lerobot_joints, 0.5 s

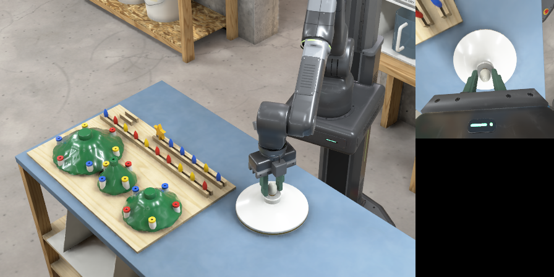R joints -12 39 84 0 57 -42, 568 42 80, -1 0 -100, -81 58 0, 32. Torso joints 479. Base. Camera 1756 582 1298, -67 -41 -63, -49 87 -4
{"j1.pos": -12.1, "j2.pos": 39.0, "j3.pos": 84.4, "j4.pos": 0.1, "j5.pos": 56.8, "j6.pos": -42.4, "grip.pos": 29, "t1.pos": 479.1, "forward.pos": 0.0, "left.pos": 0.0, "turn_left.pos": 0.0}

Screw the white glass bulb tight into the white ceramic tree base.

{"j1.pos": -12.1, "j2.pos": 38.8, "j3.pos": 84.8, "j4.pos": -0.1, "j5.pos": 56.4, "j6.pos": -103.2, "grip.pos": 29, "t1.pos": 479.1, "forward.pos": -0.2, "left.pos": 0.1, "turn_left.pos": 0.0}
